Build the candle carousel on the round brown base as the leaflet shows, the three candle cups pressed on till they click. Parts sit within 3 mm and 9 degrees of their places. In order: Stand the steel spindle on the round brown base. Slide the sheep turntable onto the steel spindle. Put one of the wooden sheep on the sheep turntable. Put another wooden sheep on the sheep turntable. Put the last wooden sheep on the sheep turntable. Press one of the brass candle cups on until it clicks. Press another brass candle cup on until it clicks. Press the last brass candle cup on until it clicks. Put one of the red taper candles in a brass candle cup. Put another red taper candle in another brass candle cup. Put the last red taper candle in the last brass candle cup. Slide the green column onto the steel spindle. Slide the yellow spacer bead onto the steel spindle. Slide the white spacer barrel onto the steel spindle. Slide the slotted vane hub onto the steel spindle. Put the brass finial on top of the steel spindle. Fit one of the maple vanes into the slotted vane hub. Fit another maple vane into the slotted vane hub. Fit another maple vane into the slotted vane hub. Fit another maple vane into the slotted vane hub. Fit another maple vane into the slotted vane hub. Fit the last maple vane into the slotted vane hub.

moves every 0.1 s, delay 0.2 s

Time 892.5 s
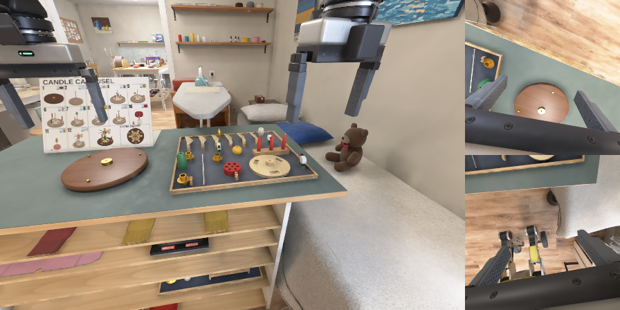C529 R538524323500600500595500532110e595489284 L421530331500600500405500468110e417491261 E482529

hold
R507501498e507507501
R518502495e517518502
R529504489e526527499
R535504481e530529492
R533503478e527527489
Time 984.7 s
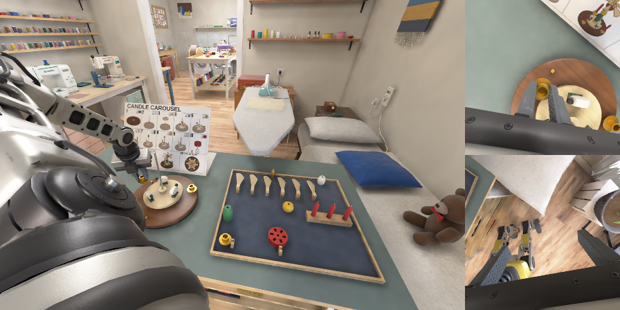C534 R603524208500600500565500424110e593503145 L414619380494597525597500524019e411516315 E550534

L501500500
hold
L501500501
L502501507
L504502514
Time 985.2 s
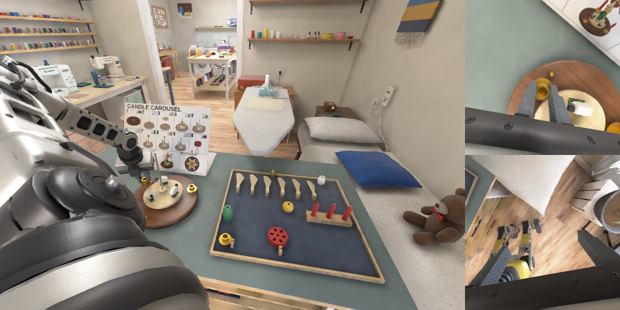C534 R603524208500600500565500424110e593503145 L414620381494597525597500524019e411517316 E550534

L505503517
L505503515
L503504509
L501505504
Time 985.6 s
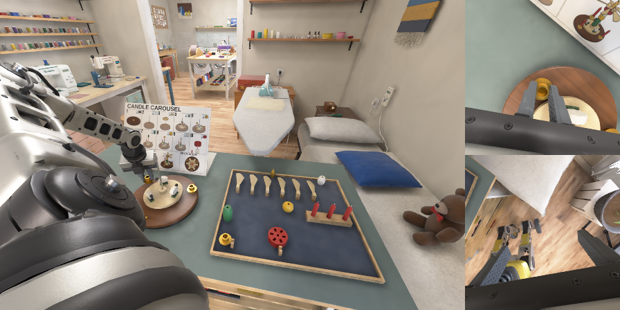C534 R603524208500600500565500424110e593503145 L416621386494597525597500524019e412521319 E550534

L500506500
L499506500
hold
L500501500
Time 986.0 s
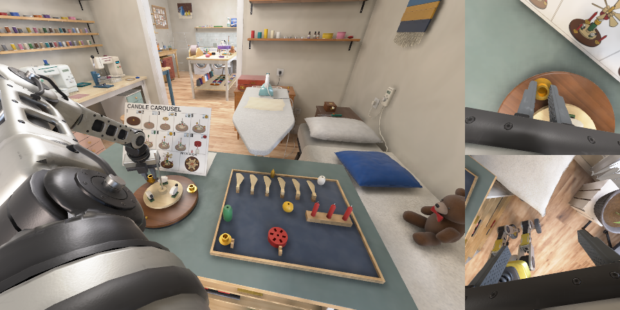C534 R603524208500600500565500424110e593503145 L417623388494597525597500524019e413523320 E550534

hold
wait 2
L500505500
L500509500
L500510500
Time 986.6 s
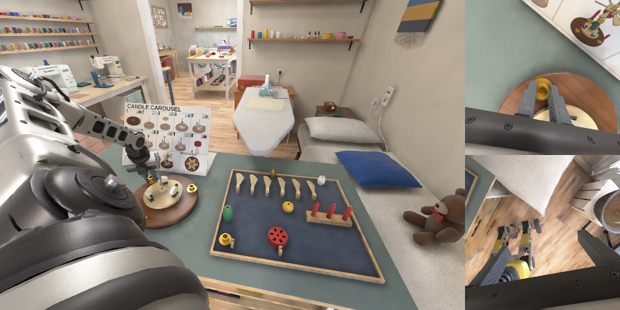C534 R603524208500600500565500424110e593503145 L417624388494597525597500524019e413524320 E550534

L500513499
L501515499
L501514499
hold
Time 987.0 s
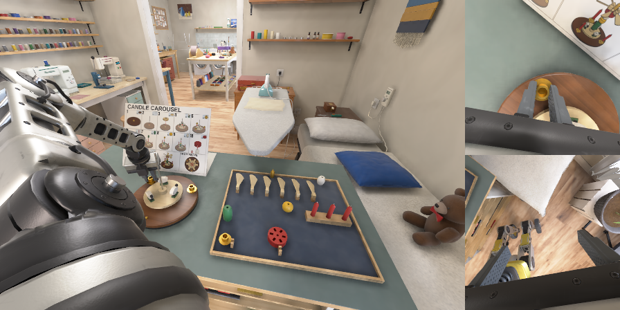C534 R603525208500600500565500424110e593503146 L416626389494596526597500524020e413525322 E550534

L500512500
L500508500
L500502500
L501498500
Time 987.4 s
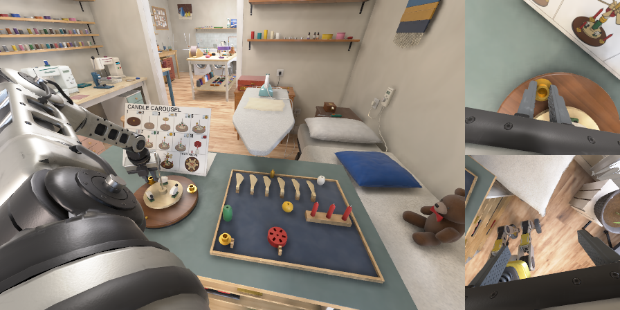C534 R603525208500600500565500424110e593503146 L416625389494596526597500524019e413524321 E550534

L501495500
hold
hold
L500494500
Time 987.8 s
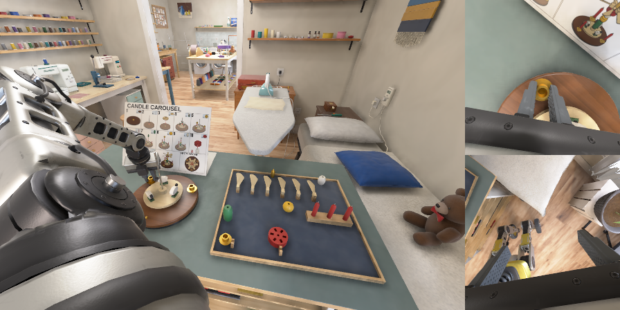C534 R603524208500600500565500424110e593503145 L417625388494597525597500524019e414524320 E550534

hold
L500495500
L500497500
L500499500500500500514
L500500500
hold
